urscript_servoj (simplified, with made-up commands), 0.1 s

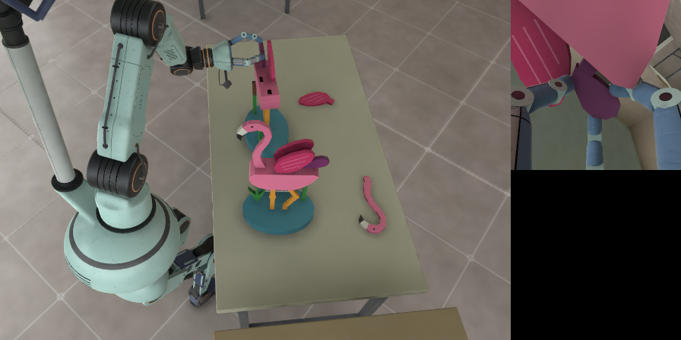R joints -24 26 118 -113 83 48, 546 11 302, 74 -67 0, 64 71 -28, 45, tips 0 -33 147, 21 13 145, -30 16 147. Torso joints 187. Base. Camera -250 -648 1201, 41 36 -84, 64 -77 -1
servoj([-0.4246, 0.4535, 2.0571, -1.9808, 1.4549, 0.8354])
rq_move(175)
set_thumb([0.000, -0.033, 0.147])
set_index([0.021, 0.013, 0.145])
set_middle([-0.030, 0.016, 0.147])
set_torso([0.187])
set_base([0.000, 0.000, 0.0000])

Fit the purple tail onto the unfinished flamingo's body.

servoj([-0.4174, 0.4790, 2.0564, -1.9726, 1.4344, 0.8721])
rq_move(199)
set_thumb([0.000, -0.016, 0.142])
set_index([0.011, 0.006, 0.140])
set_middle([-0.008, 0.005, 0.139])
